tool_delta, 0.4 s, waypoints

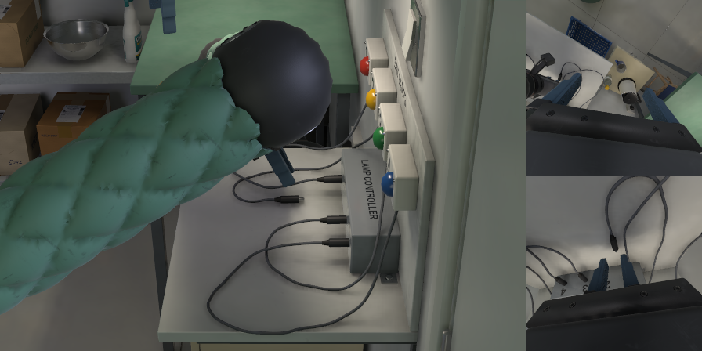R 25 730 1204, 42 91 1, -3 0 100, 23. L -176 524 1383, 0 100 0, -29 0 96, 110. Camera 789, -1 52 85, 100 2 0

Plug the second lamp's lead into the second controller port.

R519504541501500500500 L499500500500500500500
